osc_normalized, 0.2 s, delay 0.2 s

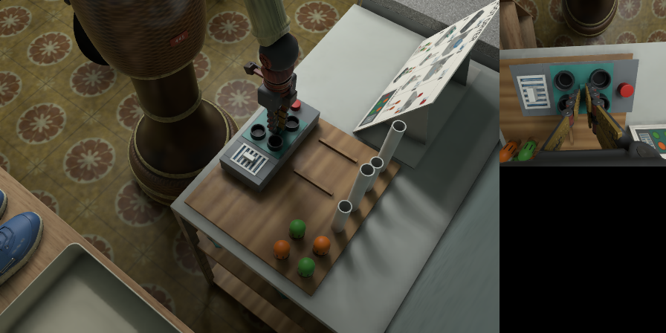R 582 32 90, -1 0 -100, -21 98 0, 11. Camera 1053 -411 1067, -38 28 -88, 64 76 -3

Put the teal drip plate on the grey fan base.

[0.001, -0.002, 0.000, 0.000, 0.000, 0.000, 0.61]
